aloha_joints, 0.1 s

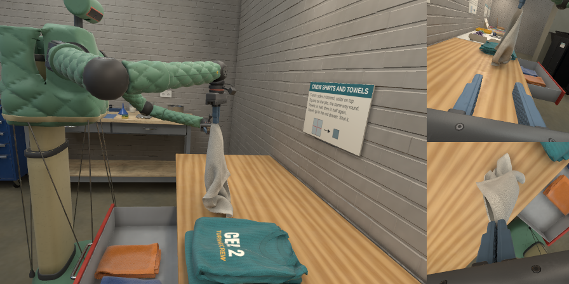R joints 77 62 -74 112 84 -94 -95, 726 -361 1204, 4 -1 -100, -59 -80 -2, 2. L joints 35 47 -47 85 145 -63 -94, 791 225 1029, 3 -100 -7, -100 -3 0, 45. Torso joints 872. Base. Camera 542 -1461 1387, 16 96 -24, 99 -14 7
[0.611, 0.816, -0.815, 1.476, 2.523, -1.093, -1.647, 0.41, 1.340, 1.090, -1.292, 1.951, 1.457, -1.649, -1.666, 0.02, 0.872, 0.000, 0.000, 0.000]

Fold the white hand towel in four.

[0.612, 0.816, -0.815, 1.477, 2.523, -1.092, -1.646, 0.41, 1.394, 1.063, -1.267, 1.934, 1.492, -1.698, -1.638, 0.00, 0.872, 0.000, 0.000, 0.000]
